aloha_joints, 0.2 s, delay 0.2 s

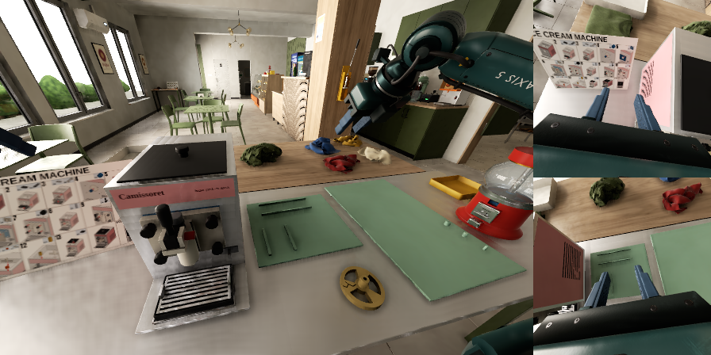R joints 132 63 -102 101 -89 79 35, 523 -319 412, 63 4 -77, 6 -100 0, 44. L joints 139 69 -110 100 -88 79 30, 512 380 413, 64 0 -77, 0 -100 0, 45. Torso joints 379. Base. Camera 118 -19 532, 85 -18 -50, -20 -98 0
[2.431, 1.204, -1.912, 1.745, -1.544, 1.374, 0.526, 0.41, 2.309, 1.097, -1.785, 1.768, -1.545, 1.376, 0.615, 0.40, 0.379, 0.000, 0.000, 0.000]

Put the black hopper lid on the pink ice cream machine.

[2.431, 1.204, -1.912, 1.745, -1.544, 1.374, 0.526, 0.41, 2.313, 1.210, -1.768, 1.729, -1.575, 1.422, 0.521, 0.40, 0.379, 0.000, 0.000, 0.000]
